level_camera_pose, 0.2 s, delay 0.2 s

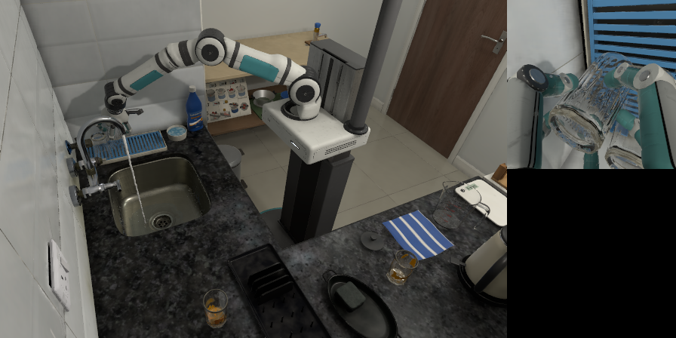R -561 854 1216, -32 88 36, -54 15 -83, 61, tips 0 -37 146, 36 -14 145, 21 34 146, -23 31 146, -41 -14 145. Base. Camera 1804, 3 66 75, 100 -5 0
R360714554468588536446515417061t500500500i500500500m500500500r500500500l500500500 B500500500

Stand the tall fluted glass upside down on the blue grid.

R360714554468588536446515417076t500490501i509499501m508506501r495507500l493498501
